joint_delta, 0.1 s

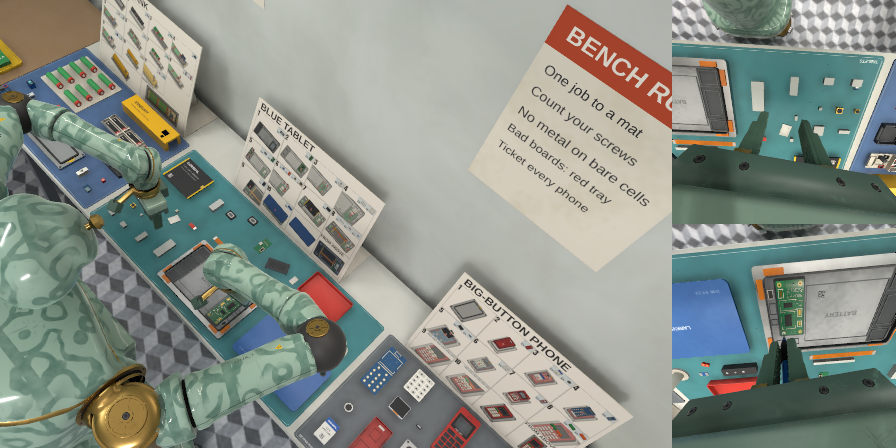R joints 105 27 -115 119 95 -80 111, 422 -88 69, 17 2 -98, -14 99 -1, 11. L joints 85 52 -89 123 110 -104 93, 406 210 85, 0 0 -100, 18 98 0, 43. Torso joints 294. Base. Camera 57 -499 1282, 48 27 -84, 68 -72 15

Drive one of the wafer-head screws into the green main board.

R503482491487511495604489 L501500500499501500499500 B500500500
